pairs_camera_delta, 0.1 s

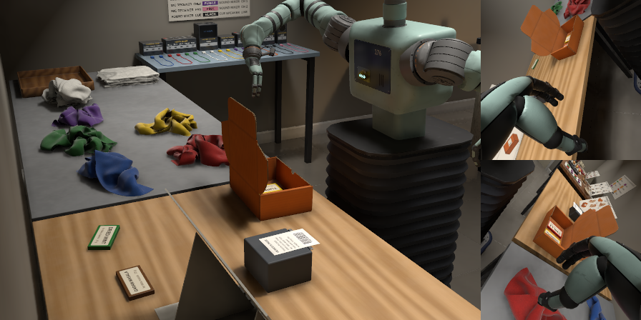R 50 -232 1825, -7 94 33, 10 34 -94, 50, tips 13 8 104, 18 71 105, 3 71 105. L 571 6 1193, -3 96 29, 95 12 -30, 65, tips 13 0 105, 18 -78 105, 3 -78 105. Base. Camera 686, -2 -93 -37

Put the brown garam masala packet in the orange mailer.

R: position x=+0 y=+0 z=-1 rotation rx=+0.1 ry=+0.0 rz=-0.1 grip=+1 thumb thumb_x=+0 thumb_y=+0 thumb_z=+0 index index_x=+0 index_y=+0 index_z=+0 middle middle_x=+0 middle_y=+1 middle_z=+0 | L: position x=+0 y=+1 z=-1 rotation rx=+0.1 ry=+0.0 rz=+0.0 grip=+1 thumb thumb_x=+0 thumb_y=+0 thumb_z=+0 index index_x=+0 index_y=+0 index_z=+0 middle middle_x=+0 middle_y=-1 middle_z=+0 | base forward=-4 left=+21 turn_left=-6.5
